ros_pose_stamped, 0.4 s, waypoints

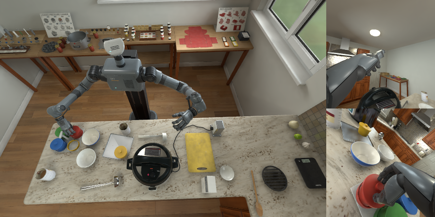R 440 -453 92, 2 1 -100, 84 55 2, 40, tips 17 18 123, 26 74 125, 6 74 125, -15 73 121. L 506 400 441, 31 -86 -41, -75 5 -66, 0, tips 67 -95 80, 27 -81 105, 6 -85 111, -16 -79 106. Base. Camera 899 373 1272, -51 -4 -86, -4 100 -1
right_pose: {position: {x: 0.4405, y: -0.4526, z: 0.0917}, orientation: {x: 0.474, y: 0.880, z: 0.010, w: 0.008}}
right_gripper: {position: 0.0397}
right_thumb: {thumb_x: 0.0166, thumb_y: 0.0176, thumb_z: 0.1233}
right_index: {index_x: 0.0260, index_y: 0.0737, index_z: 0.1247}
right_middle: {middle_x: 0.0056, middle_y: 0.0740, middle_z: 0.1249}
right_ring: {ring_x: -0.0149, ring_y: 0.0733, ring_z: 0.1214}
left_pose: {position: {x: 0.5058, y: 0.4002, z: 0.4411}, orientation: {x: 0.441, y: -0.715, z: 0.531, w: 0.109}}
left_gripper: {position: 0.0000}
left_thumb: {thumb_x: 0.0672, thumb_y: -0.0949, thumb_z: 0.0797}
left_index: {index_x: 0.0272, index_y: -0.0809, index_z: 0.1051}
left_middle: {middle_x: 0.0056, middle_y: -0.0848, middle_z: 0.1110}
left_ring: {ring_x: -0.0158, ring_y: -0.0790, ring_z: 0.1057}
base: {forward: 0.0000, left: 0.0000, turn_left: 0.000}

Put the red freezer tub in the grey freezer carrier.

right_pose: {position: {x: 0.4405, y: -0.4526, z: 0.1086}, orientation: {x: 0.474, y: 0.880, z: 0.010, w: 0.008}}
right_gripper: {position: 0.0422}
right_thumb: {thumb_x: 0.0176, thumb_y: 0.0161, thumb_z: 0.1233}
right_index: {index_x: 0.0263, index_y: 0.0739, index_z: 0.1247}
right_middle: {middle_x: 0.0056, middle_y: 0.0742, middle_z: 0.1249}
right_ring: {ring_x: -0.0149, ring_y: 0.0745, ring_z: 0.1213}
left_pose: {position: {x: 0.5057, y: 0.4002, z: 0.4411}, orientation: {x: 0.441, y: -0.715, z: 0.531, w: 0.109}}
left_index: {index_x: 0.0272, index_y: -0.0805, index_z: 0.1043}
left_middle: {middle_x: 0.0056, middle_y: -0.0847, middle_z: 0.1103}
left_ring: {ring_x: -0.0157, ring_y: -0.0784, ring_z: 0.1059}
